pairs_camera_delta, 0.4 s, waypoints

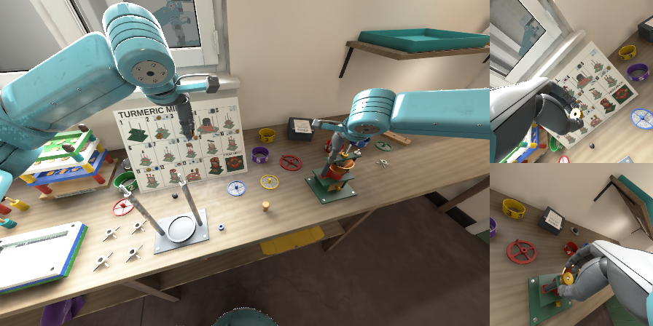R 281 -30 521, 1 70 71, 49 -62 61, 37, tips 15 21 124, 24 73 125, 6 73 125. L -146 -84 424, 0 70 71, 26 69 -68, 19, tips 15 -28 124, 24 -62 125, 7 -62 125. Base. Head 0 45. Camera 522, 0 -71 -71

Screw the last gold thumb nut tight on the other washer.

R: position x=+1 y=+1 z=-1 rotation rx=-0.5 ry=-16.9 rz=-16.7 thumb thumb_x=+0 thumb_y=+0 thumb_z=+0 index index_x=+0 index_y=+0 index_z=+0 middle middle_x=+0 middle_y=+0 middle_z=+0 | L: position x=+0 y=+0 z=+0 rotation rx=+0.0 ry=+0.3 rz=+0.3 grip=-15 thumb thumb_x=+0 thumb_y=-7 thumb_z=-1 index index_x=-1 index_y=+4 index_z=-1 middle middle_x=+0 middle_y=+5 middle_z=-2 | base forward=+0 left=-1 turn_left=+0.0
